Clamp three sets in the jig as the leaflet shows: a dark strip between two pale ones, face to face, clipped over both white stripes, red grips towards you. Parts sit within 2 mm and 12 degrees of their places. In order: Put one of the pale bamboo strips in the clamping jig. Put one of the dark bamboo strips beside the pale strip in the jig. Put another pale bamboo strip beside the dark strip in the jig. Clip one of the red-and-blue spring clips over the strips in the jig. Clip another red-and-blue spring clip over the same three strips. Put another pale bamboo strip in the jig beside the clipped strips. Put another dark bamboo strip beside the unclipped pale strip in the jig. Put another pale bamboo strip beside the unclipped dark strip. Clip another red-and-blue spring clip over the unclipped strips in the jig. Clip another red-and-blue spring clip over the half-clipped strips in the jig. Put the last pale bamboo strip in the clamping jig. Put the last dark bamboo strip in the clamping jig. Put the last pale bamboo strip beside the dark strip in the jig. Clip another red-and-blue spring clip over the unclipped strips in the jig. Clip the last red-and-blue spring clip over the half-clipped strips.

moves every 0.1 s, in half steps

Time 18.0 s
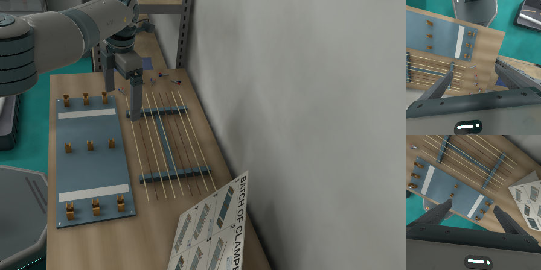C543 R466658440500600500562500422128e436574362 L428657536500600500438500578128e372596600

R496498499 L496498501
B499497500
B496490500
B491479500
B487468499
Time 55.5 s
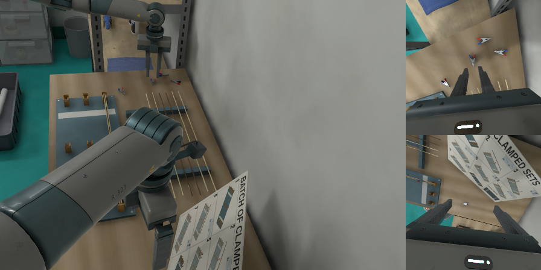C543 R494658344500600500542500409128e447575275 L475718563500600497600500507030e391640556

L499536513506500498500
hold
hold
hold
hold
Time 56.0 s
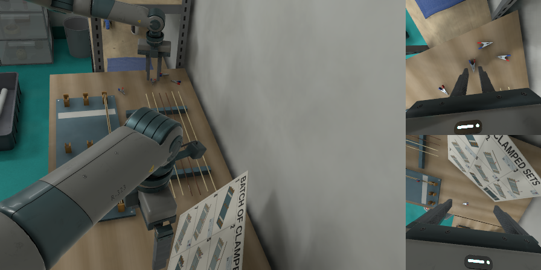C543 R494658344500600500542500409128e447575275 L475724566500600500600500506030e392641555

hold
L498508501
L496516501
L496524501
L496526501
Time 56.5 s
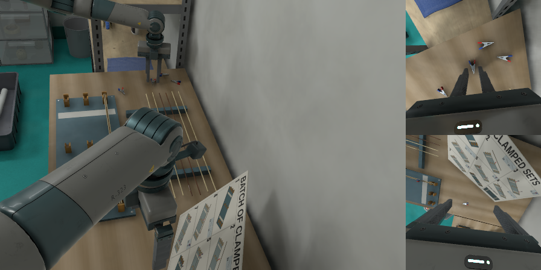C543 R494658344500600500542500409128e447575275 L475727566500600500600500506030e392642554

L498524501
L498518499
L498512499
L498506499
L498502501
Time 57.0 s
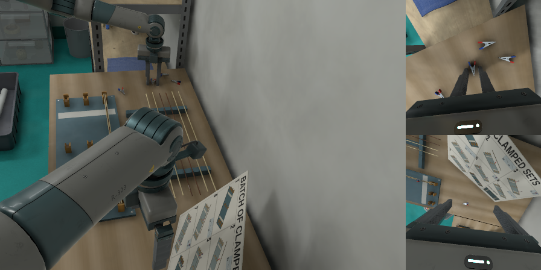C543 R494658344500600500542500409128e447575275 L475730566500600500600500506030e393643553

hold
L498500501500500500477
hold
hold
hold
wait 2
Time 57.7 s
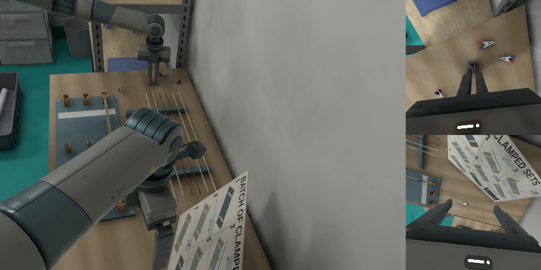C543 R494658344500600500542500409128e447575275 L475730566500600500600500506011e393643553

L496476501
L491450498
L466424490500498500500
L430418479500494500500
L390440467498490501500
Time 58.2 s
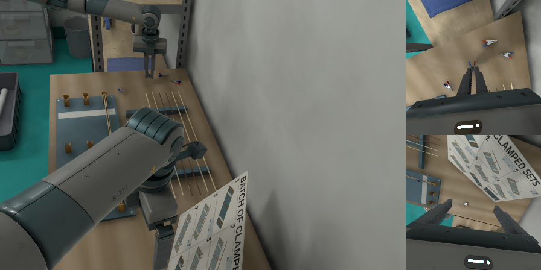C543 R495658344500600500542500409128e447575275 L469719564501600501600499508011e386641558

L362468458498488501500
L346490452496488501500
L341498449496486501500
L339500448496486501500
L339500448499486502500
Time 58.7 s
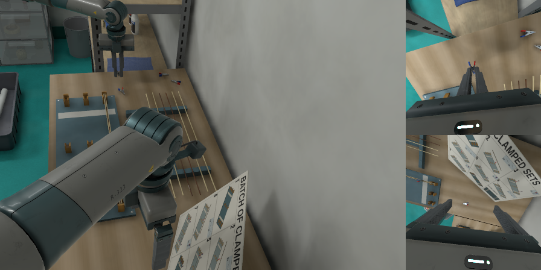C543 R494657344500600500542500409128e447575275 L438717554501600501598499518011e357641568

L339500448499486502500
L341500447499486502500
L343504449498486501500
L350512451498488501500
L384532463498490501500
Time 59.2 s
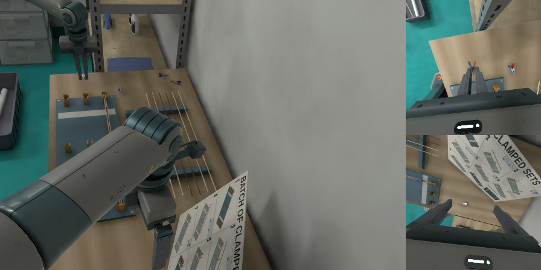C543 R494657344500600500542500409128e447575275 L406718544501600501596499527011e329633572

L425550476e456488497
L464548489
L486534495
hold
L498504499500500500500
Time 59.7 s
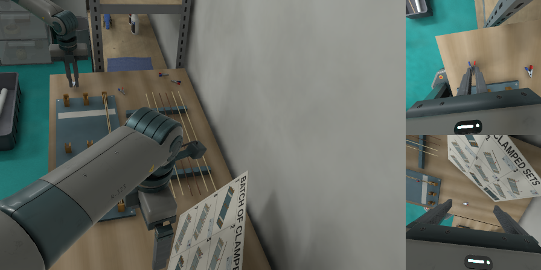C543 R494657344500600500542500409128e447575275 L399725542500600500596500529011e323632571

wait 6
L500500500
hold
hold
hold
L498504501
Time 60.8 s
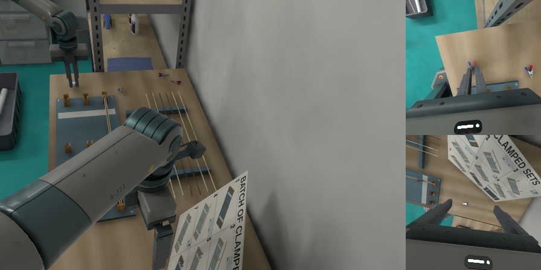C543 R494657344500600500542500409128e447575275 L399726542500600500596500529011e323633571

L498512499
L498518499
L498520499
L498518501
L498514501
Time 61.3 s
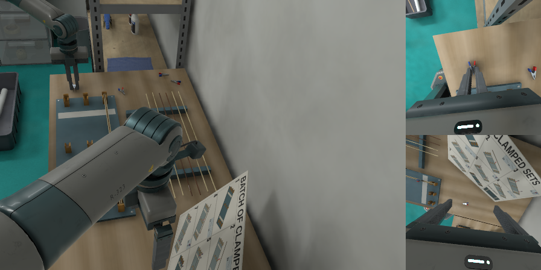C543 R494657344500600500542500409128e447575275 L399729542500600500596500529011e324634570

L498510501
hold
hold
hold
L498502499500500500519
hold
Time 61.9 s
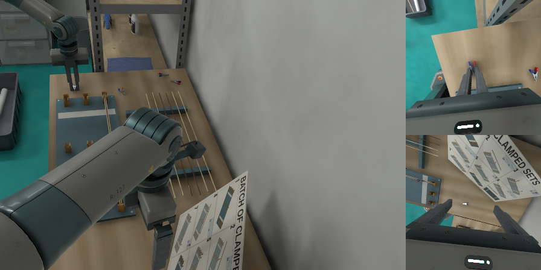C543 R494657344500600500542500409128e447575275 L399730542500600500596500529011e324635570

hold
hold
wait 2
L498476501498500501500
L496454501493500498500
L494432510475500492500
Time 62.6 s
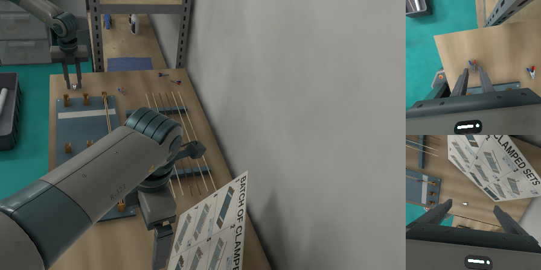C543 R494657344500600500542500409128e447575275 L399726542501600498596500529030e323633571

L492430517455500487506
L490440523437500482500
L493456527432500477500e446442506
L497490526442498478500e463488493
L499524521459498484500
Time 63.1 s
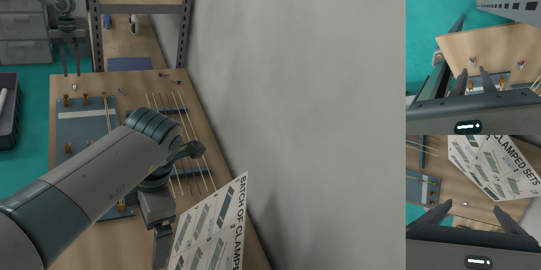C543 R494657344500600500542500409128e447575275 L397718546512590458596500529036e313619574

L499536511477498490500
L499530504
L498514501
L498506499500500500500
hold
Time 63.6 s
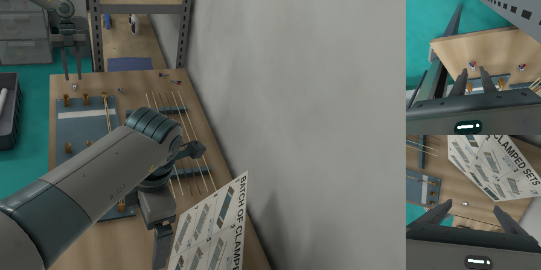C543 R494657344500600500542500409128e447575275 L398723547515586452596500529036e313624572

hold
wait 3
L498506499
L498516501
L498524501
L498526501
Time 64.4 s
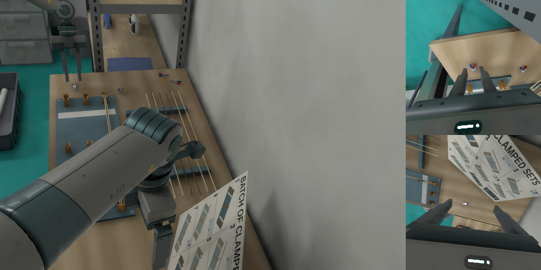C543 R494657344500600500542500409128e447575275 L397725547515587452596500529036e314625572

L498524501
L498520501
L500512500
L499506498
hold
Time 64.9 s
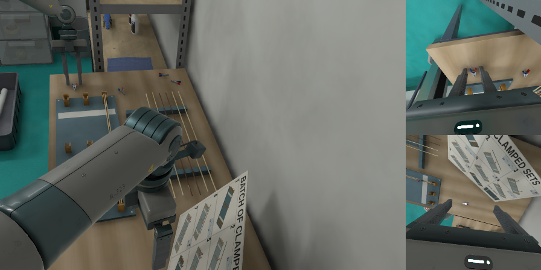C543 R494657344500600500542500409128e447575275 L398729547515586452596500529036e314628571

L498502499
hold
L498502499500502500472
hold
hold
L500502500500500500497
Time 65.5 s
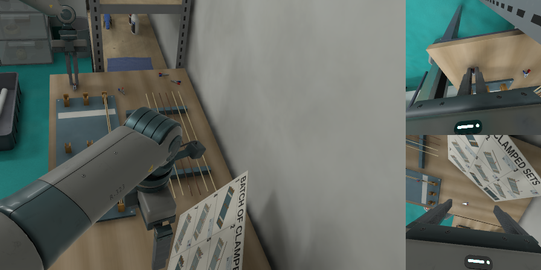C543 R494657344500600500542500409128e447575275 L397729547514587452596500528010e315628571

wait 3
L498502499
L498488499
L498464499
L496432493500508494500
L491404482500524484500
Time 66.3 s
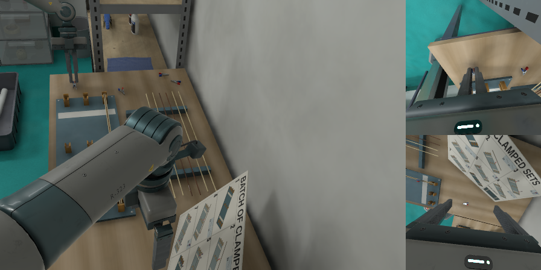C543 R494657344500600500542500409128e447575275 L398724547514587452596499528009e314625572

L483402467499542473500
L478420456500556463500
L476440448499564457500
L475454447500568452500
L475456447499568451500
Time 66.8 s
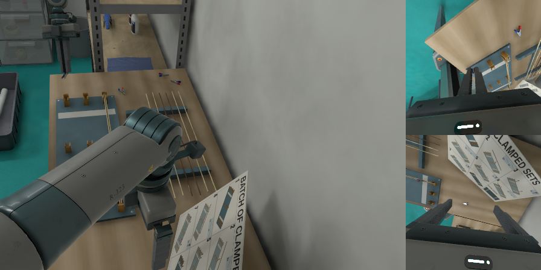C543 R494657344500600500542500409128e447575275 L394708539516583446596474490009e308612574

L475458447501566450500
L480458447501566448500
L484462448502566446500
L493464450502564446500
L500468454501562444500
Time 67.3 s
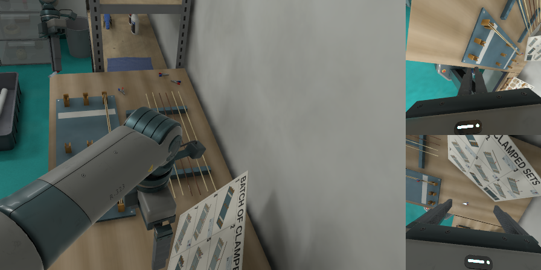C543 R494657344500600500542500409128e447575275 L390700528519577439565443449009e305604575

L509472458501562444500
L519478462503562441500
L529482463505560441500
L541486466504558439500
L549490468504556439500
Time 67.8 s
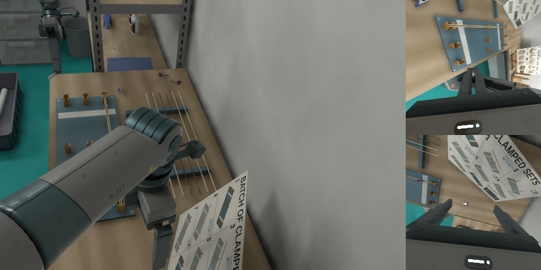C543 R494657344500600500542500409128e447575275 L394696520521570431509429430009e305610574

L557494472504556437500
L566498476506554436500
L575502480505552434500
L586504481507552434500
L590508482507550432500
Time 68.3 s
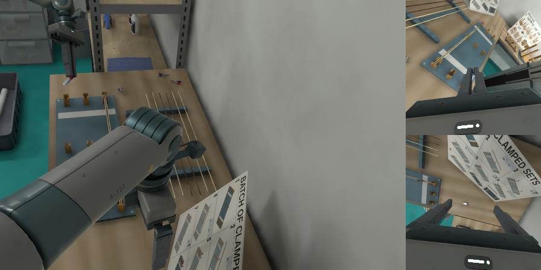C543 R494657344500600500542500409128e447575275 L409696515523562425450441437009e312630569

L595510483507548432500
L595512483507546432500
L595512485508546430500
L595516485510544429500
L581530487508536438500
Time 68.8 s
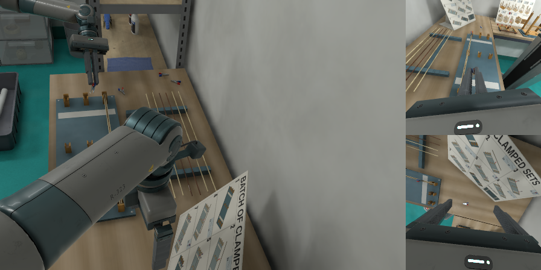C543 R494657344500600500542500409128e447575275 L429698512525553419411480460009e329650562

L558550491507526457500
L531554494503514474500
L512542497
L502524499
hold
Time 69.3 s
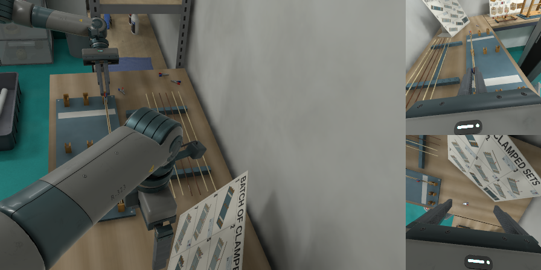C543 R494657344500600500542500409128e447575275 L438707510525549417404500471009e337658556

hold
hold
hold
L498504501
L498512501
L498518501
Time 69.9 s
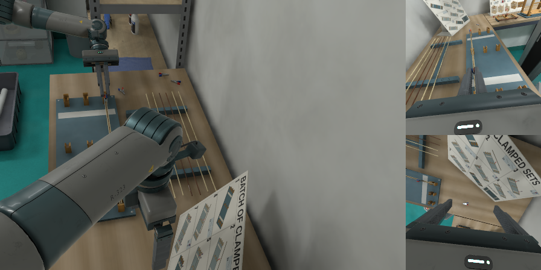C543 R494657344500600500542500409128e447575275 L438709510525550417404500471009e337659555

L500520500
L500516500
L498514501
L498508501
L498506501
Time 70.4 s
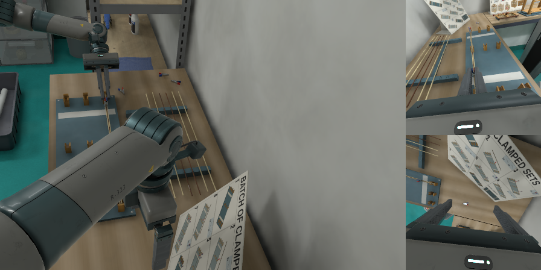C543 R494657344500600500542500409128e447575275 L438712510525550417404500471009e338660554

hold
hold
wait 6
L498498499
hold
hold
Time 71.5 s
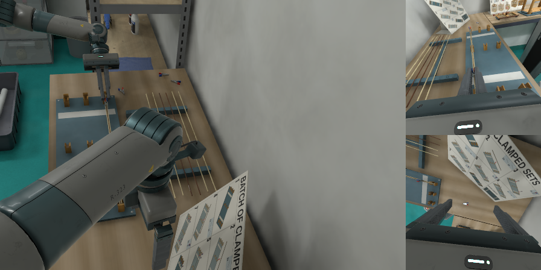C543 R494657344500600500542500409128e447575275 L438713510526550417404500471009e338660554

L496498501
hold
hold
hold
L498498501500502500531
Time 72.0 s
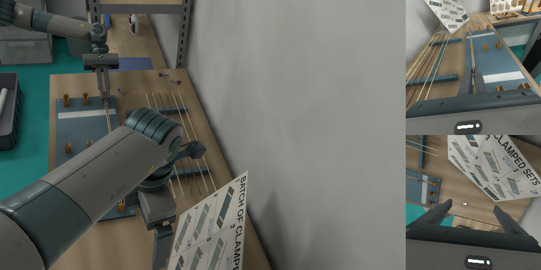C543 R494657344500600500542500409128e447575275 L437712510525550417404500471010e338660554

hold
hold
hold
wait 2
L498476499
L501452498502500501500
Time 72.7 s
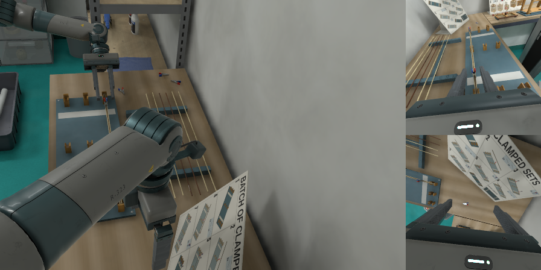C543 R494657344500600500542500409128e447575275 L438712510525550417404500472040e339660554

L520428490513500503500
L544426478527500507500
L576456461545500513500
L602494448559500519475
L619522443570500521500e678502475
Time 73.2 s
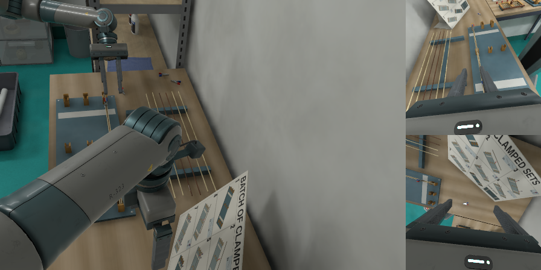C543 R494657344500600500542500409128e447575275 L448702504520568430404500472025e350654559

L626532444574498522500
L628532445576498521500
L627530447576498521500
L623532450574500522500
L614538453569500519500
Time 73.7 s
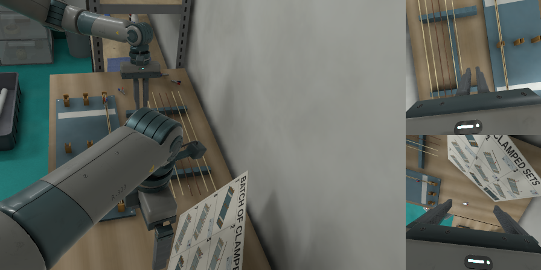C543 R494658344500600500542500409128e447575275 L473709494508595470404499471015e393653544

L584550465554500515500
L549558481535500507500
L517550495
L500534500506500500500
L496516501
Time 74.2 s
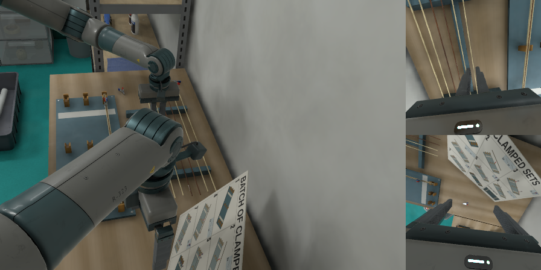C543 R494658344500600500542500409128e447575275 L487719488500600500404500471015e412650529

hold
hold
hold
hold
hold
